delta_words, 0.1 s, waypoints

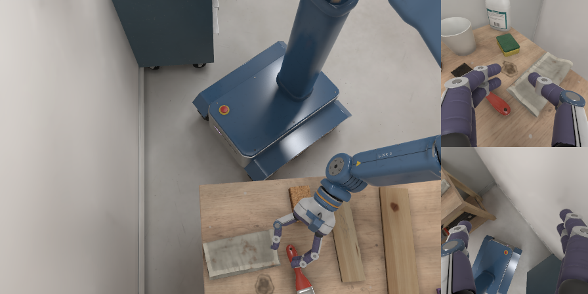R -315 596 604, -19 81 -55, -86 14 50, 126, tips 0 -75 146, 12 74 147, -12 74 147. L 155 859 33, -52 52 -68, -80 1 61, 40, tips 0 29 145, 12 -28 147, -12 -28 147. Camera 1721, 0 95 32, 100 0 0

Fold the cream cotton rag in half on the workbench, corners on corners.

R left 3 down 1 near 1 tipaway 0 L right 2 up 1 away 8 tipnear 1 ccw 5 tipleft 1 close 1t500501500i500500500m500499500
